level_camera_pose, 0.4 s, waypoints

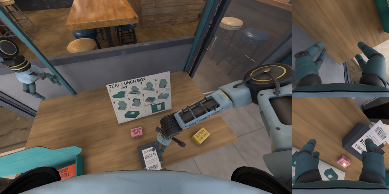R 94 610 143, 0 100 0, -54 0 -84, 112, tips 19 -66 131, 19 66 131, -19 67 131, -19 -66 131. L -494 413 342, 0 100 0, -34 0 -94, 82, tips 19 49 131, 19 -49 132, -19 -49 131, -19 49 131. Base. Head 0 54. Camera 1522, 0 81 58, 100 0 0
R524653286500600500446500416112t500500500i500500500m500500500r500500500 L376603336500600500466500406082t500500500i500500500m500500500r500500500 B500500500 E500500

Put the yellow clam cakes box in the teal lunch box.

R524652286500600500446500416112 L376603335500600500466500406082 B568411396
